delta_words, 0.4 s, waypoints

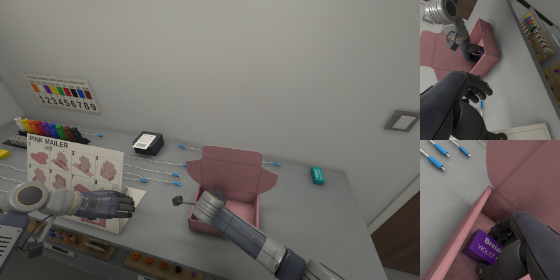R 4 663 401, 0 100 0, 20 0 98, 37, tips 15 20 124, 20 72 125, 3 71 125, -12 71 121, -28 70 109. L -296 552 326, -1 91 42, -100 1 -4, 67, tips 15 -6 124, 21 -87 125, 4 -87 125, -12 -88 121, -27 -88 109. Base. Head 7 38. Camera 1533, 0 61 79, 100 0 0

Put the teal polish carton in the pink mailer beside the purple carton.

R right 0 open 46t500475500i501527500m501528500r500526500l500529497 L right 0 close 1t500500500i500500500m500500500r500500500l500498500 B500500500
